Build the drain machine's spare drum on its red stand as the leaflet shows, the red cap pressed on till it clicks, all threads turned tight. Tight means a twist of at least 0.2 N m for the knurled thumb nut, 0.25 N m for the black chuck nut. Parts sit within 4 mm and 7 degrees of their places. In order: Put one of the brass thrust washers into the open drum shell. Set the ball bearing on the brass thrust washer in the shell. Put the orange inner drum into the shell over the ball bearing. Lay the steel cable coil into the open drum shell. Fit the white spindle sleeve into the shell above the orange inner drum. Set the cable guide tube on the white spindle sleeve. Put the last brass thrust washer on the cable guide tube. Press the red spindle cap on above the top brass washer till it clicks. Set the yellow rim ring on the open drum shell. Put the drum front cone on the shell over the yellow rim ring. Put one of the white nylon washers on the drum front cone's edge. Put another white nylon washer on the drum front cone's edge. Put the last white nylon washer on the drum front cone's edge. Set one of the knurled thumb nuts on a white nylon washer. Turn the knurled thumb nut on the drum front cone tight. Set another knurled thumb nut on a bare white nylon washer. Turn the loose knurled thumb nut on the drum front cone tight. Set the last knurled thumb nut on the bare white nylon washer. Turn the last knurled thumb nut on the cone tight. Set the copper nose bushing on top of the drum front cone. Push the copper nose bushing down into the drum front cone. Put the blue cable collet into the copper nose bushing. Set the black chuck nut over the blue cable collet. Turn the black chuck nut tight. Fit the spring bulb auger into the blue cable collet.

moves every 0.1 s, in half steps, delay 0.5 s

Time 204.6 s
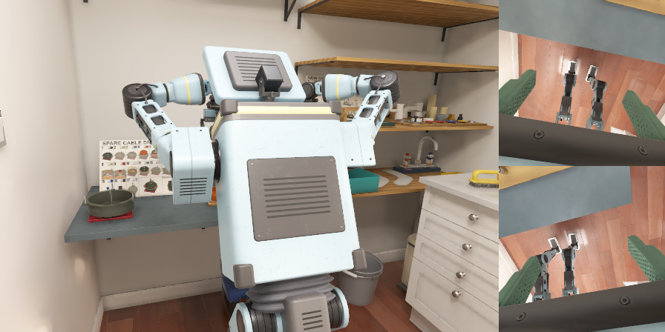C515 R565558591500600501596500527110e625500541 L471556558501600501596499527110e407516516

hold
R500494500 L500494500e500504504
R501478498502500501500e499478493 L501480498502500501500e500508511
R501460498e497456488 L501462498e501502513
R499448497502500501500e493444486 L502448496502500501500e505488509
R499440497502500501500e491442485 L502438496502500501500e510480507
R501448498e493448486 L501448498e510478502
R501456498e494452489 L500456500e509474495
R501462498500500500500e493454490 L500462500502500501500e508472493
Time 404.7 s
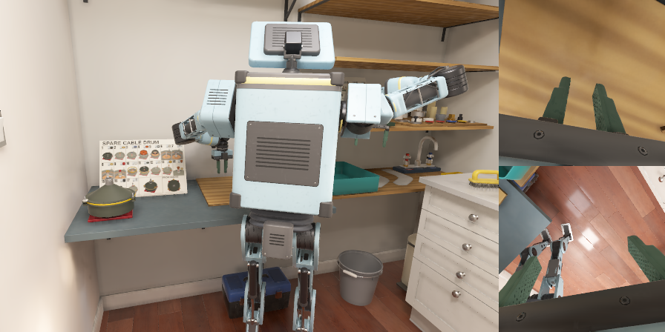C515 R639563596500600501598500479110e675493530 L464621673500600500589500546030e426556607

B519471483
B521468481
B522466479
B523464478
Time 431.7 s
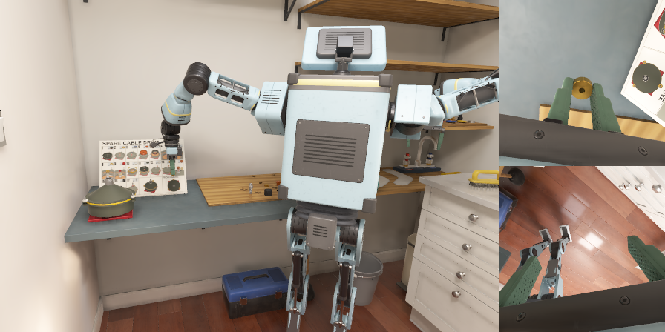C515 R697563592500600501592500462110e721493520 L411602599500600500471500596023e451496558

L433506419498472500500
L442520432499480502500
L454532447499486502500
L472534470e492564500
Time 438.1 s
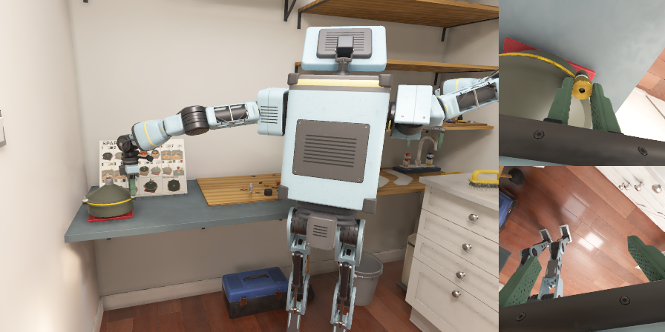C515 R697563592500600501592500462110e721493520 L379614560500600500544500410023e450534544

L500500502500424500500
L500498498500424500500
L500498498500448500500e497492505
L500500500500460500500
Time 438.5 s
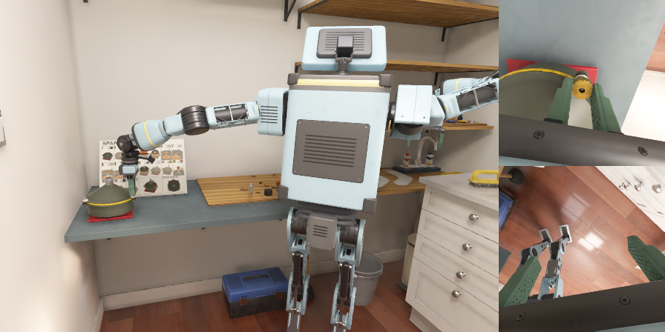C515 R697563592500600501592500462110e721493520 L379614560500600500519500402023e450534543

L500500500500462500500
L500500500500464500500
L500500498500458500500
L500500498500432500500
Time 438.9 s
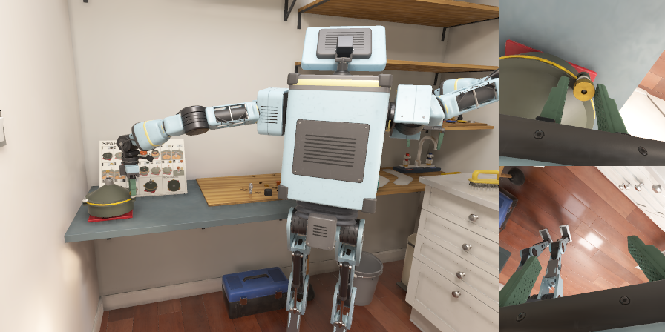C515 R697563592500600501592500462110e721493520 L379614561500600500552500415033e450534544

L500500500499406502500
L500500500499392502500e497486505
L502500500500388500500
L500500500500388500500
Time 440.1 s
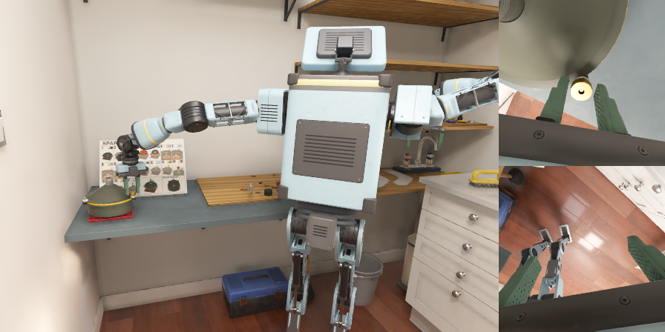C515 R697563592500600501592500462110e721493520 L379614561500600500574500567033e449530545

L500500498499388502500
L502500500498386500500
L500500502500388500500
L500500500500388502500e497488511
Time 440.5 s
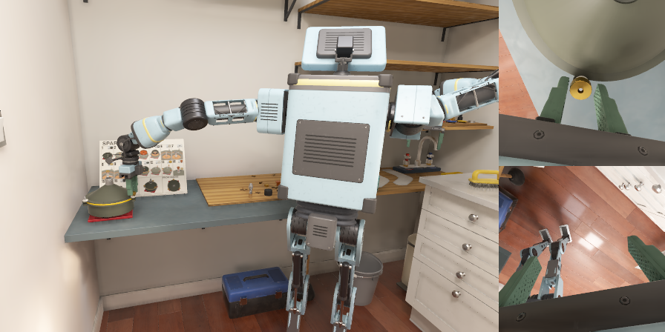C515 R697563592500600501592500462110e721493520 L379614560500600500500500600033e449528547

L500500498500388502500
L500500500500388502500
L500500500500388500500
L500500500500390500500
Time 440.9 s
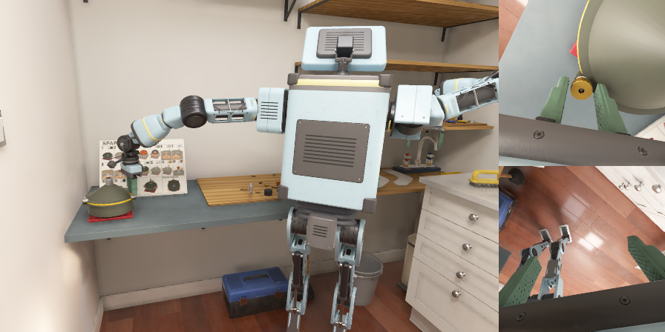C515 R697563592500600501592500462110e721493520 L379614560500600499426500567033e448526549

L500500500500402500479
L500500500500476500500e504510485
L500500500500560500500
L500500502500602500500
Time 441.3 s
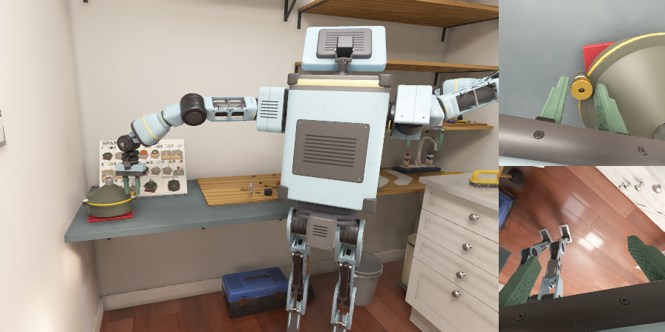C515 R697563592500600501592500462110e721493520 L379614561500600500400500490033e447524551

L500500502500612500500
L500500502502612500500
L500500502501614498500
L500500502501614498500
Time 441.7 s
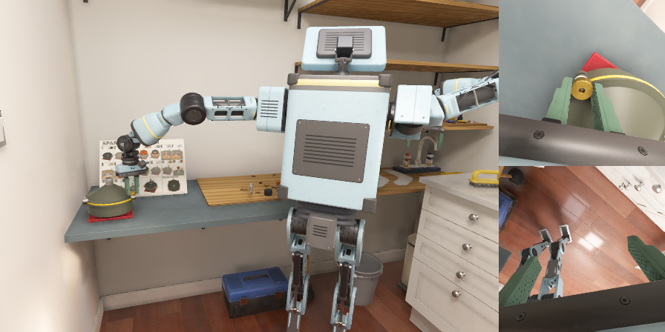C515 R697563592500600501592500462110e721493520 L379614561501600500421500438025e447524551

L500500502501612498500
L499500502500610498500
L499500502500612500500
L499500502500612500500
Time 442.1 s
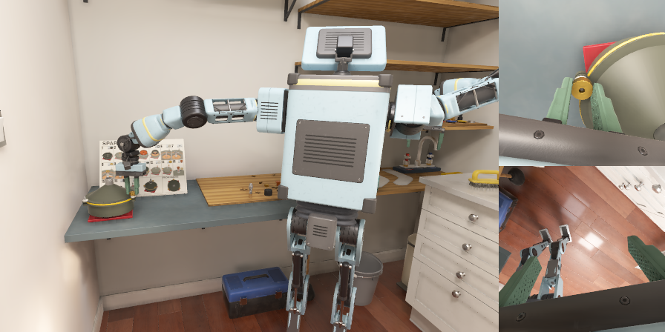C515 R697563592500600501592500462110e721493520 L379614560500600500401500512025e448527547

L499500502500612498500e500504500
L499500502501614498500
L499500502501610498500
L499500504500584500500
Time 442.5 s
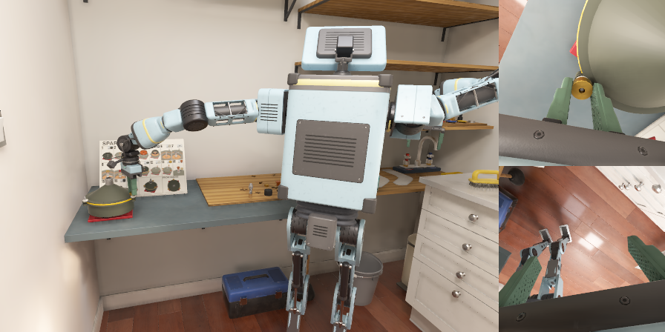C515 R697563592500600501592500462110e721493520 L379614560500600500443500582025e449530545

L499500504502556500500
L499500504502540500500
L499500504500538500500
L499500504502538500500
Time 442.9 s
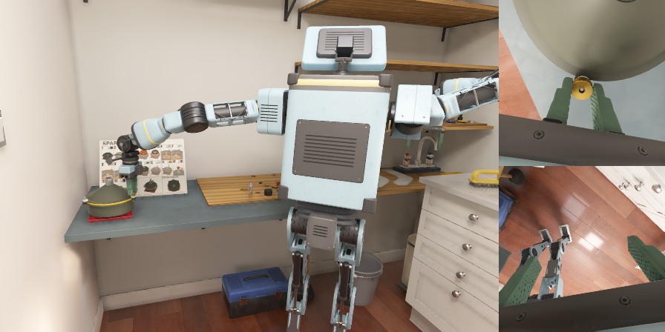C515 R697563592500600501592500462110e721492520 L380614560500600500522500598025e449532545

L499500504502540500500
L499500504502564500500e500498502
L499500504502594500500
L499500504502608500500e500498502
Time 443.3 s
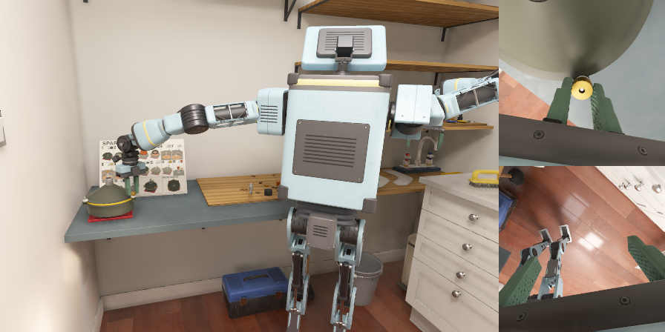C515 R697563592500600501592500462110e721492521 L379614560500600499565500576025e450533544

L499500504502608500500
L499500504500584500500
L499500504500556498500
L499500504501542498500
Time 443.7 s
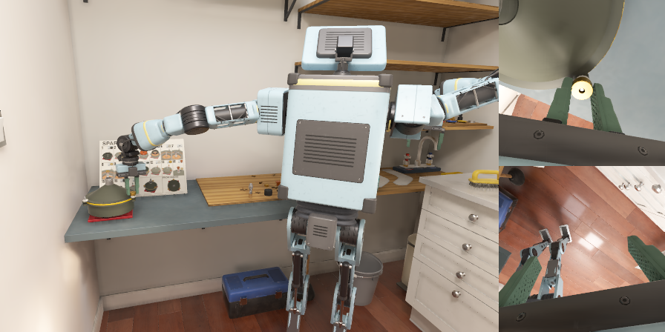C515 R697563592500600501592500462110e721492520 L379614560500600500588500548025e450533544

L499500504502538500500
L499500504500536500500
L499500504500540500500
L499500504502566500500
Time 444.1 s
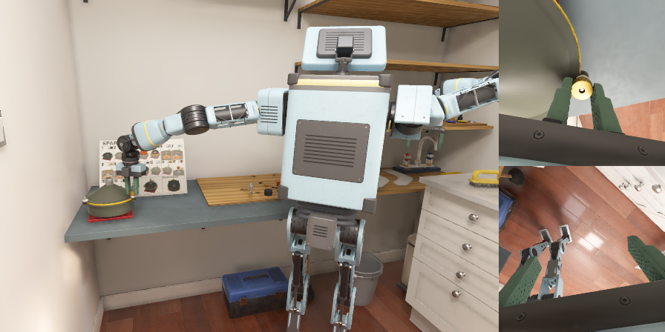C515 R697563592500600501592500462110e721493520 L379615560500600500597500477025e450533543

L499500504502594500500e500500500
L499500504500608500500
L499500504500606500500
L499500504501570498500
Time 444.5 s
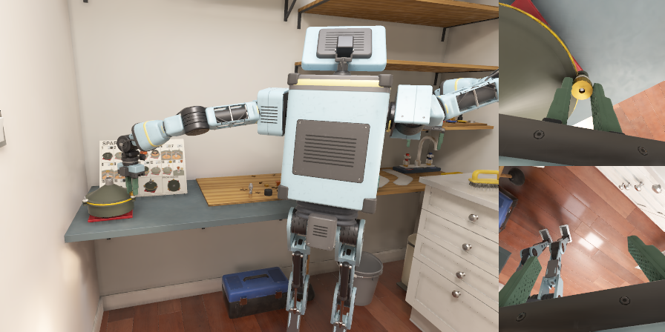C515 R697563592500600501592500462110e721493520 L379615560500600500586500449025e450534543

L499500504500528500500
L499500504500506500500
hold
hold
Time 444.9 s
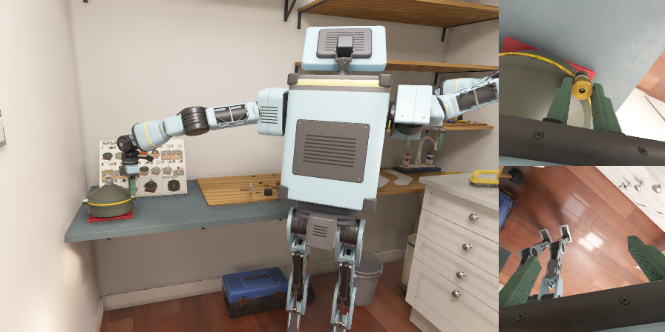C515 R697563592500600501592500462110e721493520 L379615560500600500540500409025e450535543

L501500504500452502510
L501500504500406502509
L500500500500388500500e497490505
L500500498500388500500
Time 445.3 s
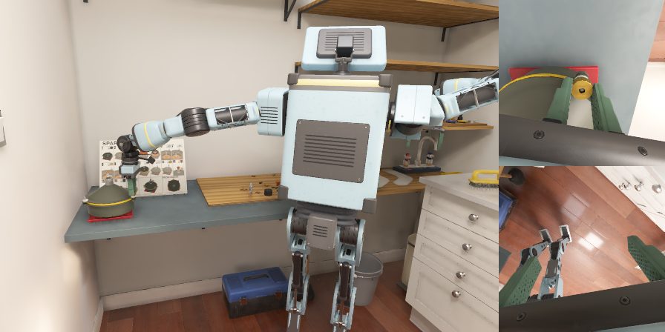C515 R697563592500600501592500462110e721493520 L379615560500600500510500400025e450536543

L500500498500388500500
L500500500500388500500
L500500500500388500500
L500500500498386500500e501488504
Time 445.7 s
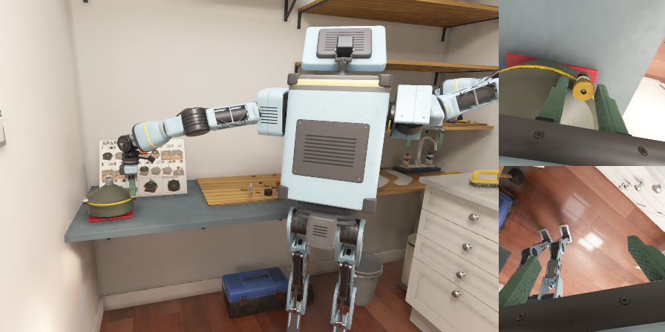C515 R697563592500600501592500462110e721493520 L380615561500600500541500409033e451535543

L500500498498388500500
L500500500500388502500
L500500500500388502500
L502500500500388500500e497488505
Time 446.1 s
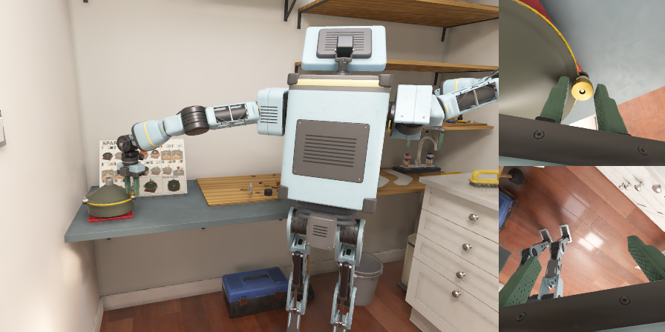C515 R697563592500600501592500462110e721493520 L379615561500600500595500469033e450534544

L500500500500388500500
L500500500500388500500
L500500500500388500500
L500500500498388500500
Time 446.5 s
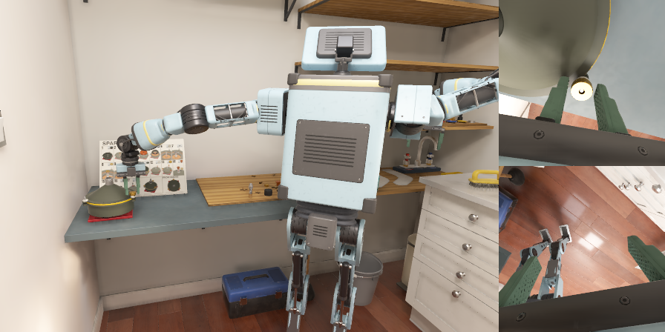C515 R697563592500600501592500462110e721493520 L379615560500600500586500550033e450532544

L500500500499388502500e498486507
L500500500500388502500
L500498500500388502500
L500500500500388500500
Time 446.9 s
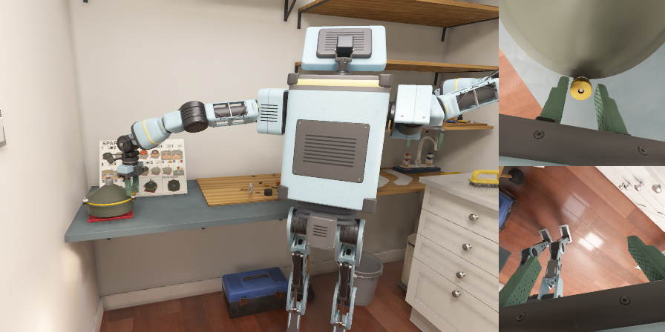C515 R697563592500600501592500462110e721493520 L379615560500600500521500598033e449531545

L500500500500388500500e497488511
L500500500500388500500
L500500498500388502500
L500500498499388502500
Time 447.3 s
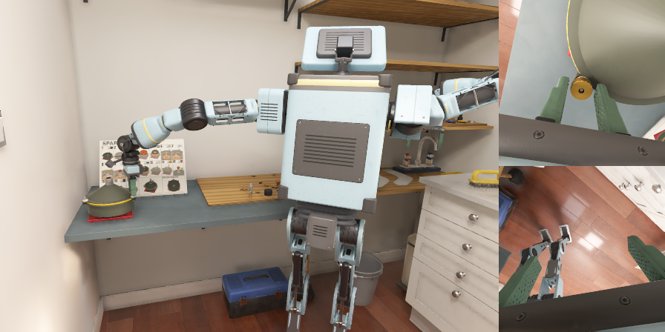C515 R697563592500600500592500462110e721493521 L379615560500600500442500581033e449529546

L502500500500388500500
L500500502500404500479
L500500500500480500500
L500500500500564500500
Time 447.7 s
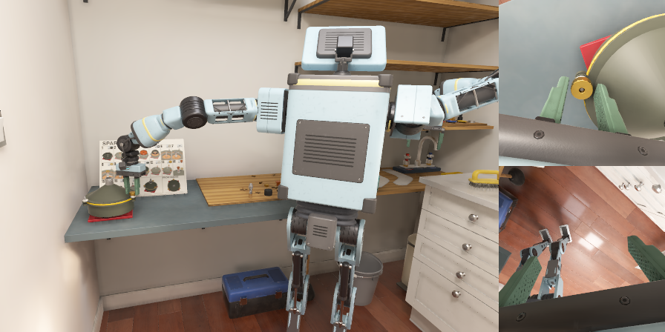C515 R697563592500600501592500462110e721493520 L379615561500600500401500511033e448527548

L500500500500604500500
L500500500500612500500
L500500502500612498500
L500500502500612498500
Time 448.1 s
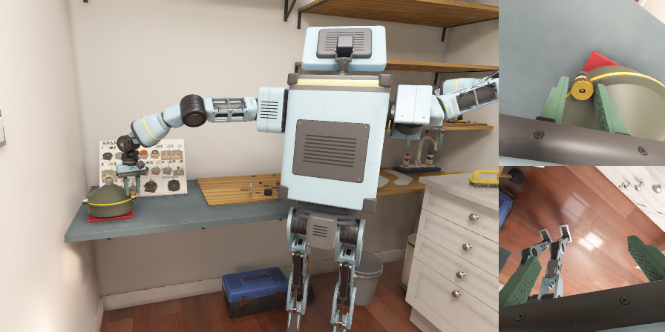C515 R697563592500600501592500462110e721493520 L379615560500600500422500437027e447525550

L500500502501612498500
L500500502501612498500
L500500502501612498500e502506500
L500500502500612498500
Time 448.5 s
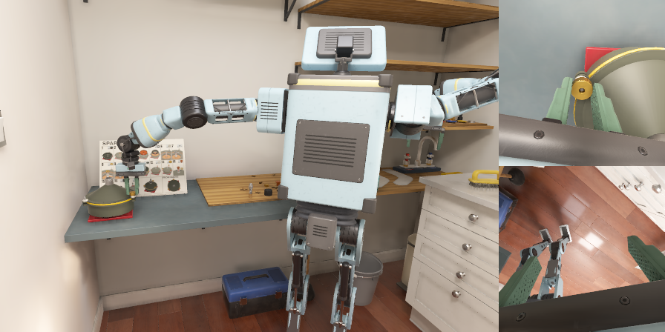C515 R697563592500600501592500462110e721493520 L379615560500600500400500494025e448527547

L500500502500614498500
L500500502500612498500
L500500502500612498500
L500500502500608498500
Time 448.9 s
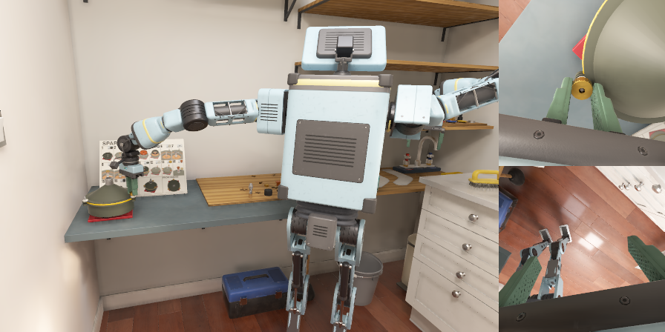C515 R697563592500600501592500462110e721493520 L379615560500600500428500570025e449530545

L499500502500582500500e500502500
L499500502500554500500
L499500502500540500500
L500500502500536500500
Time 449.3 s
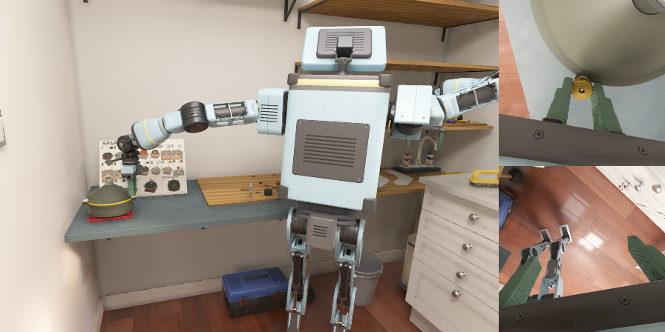C515 R697563592500600501592500462110e721493520 L379615560500600500504500600025e450531544

L500500502502536500500
L500500502502542500500
L499500502500568500500
L499500502500596498500e499498504
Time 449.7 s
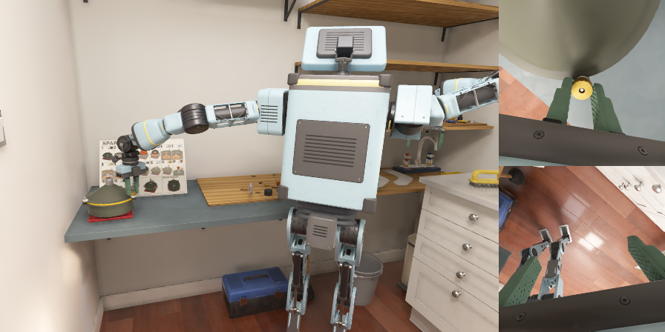C515 R697563592500600501592500462110e721493520 L379615560500600500561500579025e450532544

L500500502501610498500
L500500502501612498500
L501500504501612498500
L501500504501614498500e500502502
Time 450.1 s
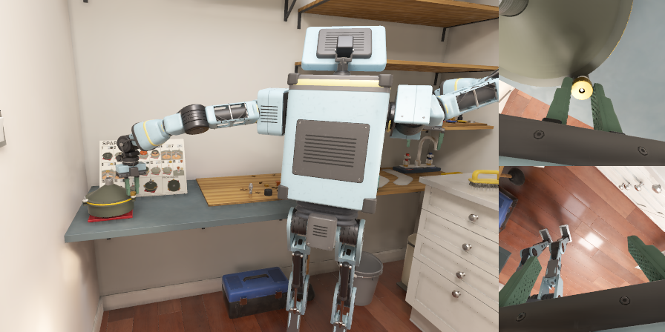C515 R697563592500600501592500462110e721493520 L379615560500600500581500559025e450533544

L501500504501612498500
L500500502500612498500
L501500504500612500500
L501500504500598500510
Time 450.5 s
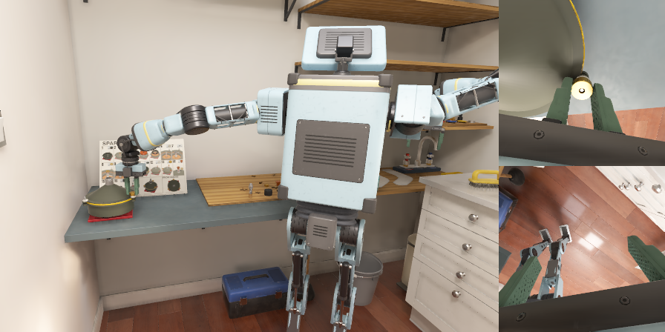C515 R697563592500600501592500462110e721493520 L379615560500600500599500487025e450534543

L501500504500522500508
L500500500500436500500e498494507
L500500498500396500500
L500500498500388500500
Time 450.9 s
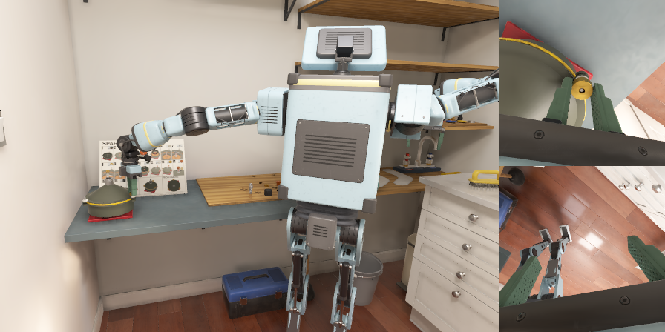C515 R697563592500600501592500462110e721492520 L379615560500600500557500418025e450535543

L500500498500386500500
L500500498500388500500
L500500500500388500500e497488503
L500500500498388500500
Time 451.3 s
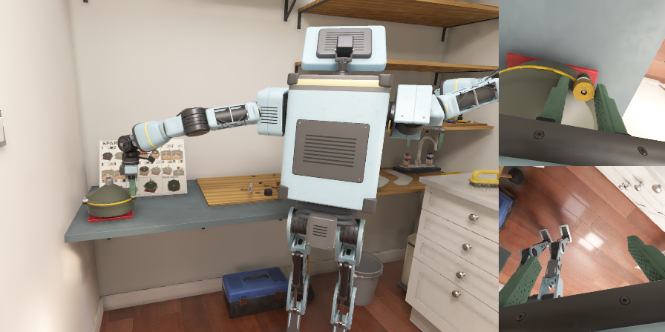C515 R697563592500600501592500462110e721493520 L380615561500600500542500409033e450535543

L500500500499388502500
L500500500500388502500
L502500500500388500500
L500500500500388500500e498492509
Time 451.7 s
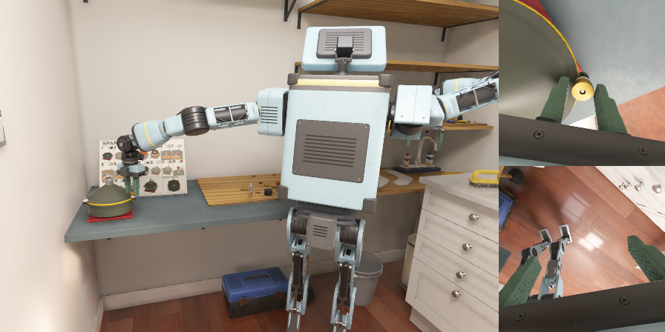C515 R697563592500600501592500462110e721493520 L379615560500600500595500470033e450535544

L500500500500388502500
L500500500500388502500
L500500500500388500500
L500500500500388500500e496490509
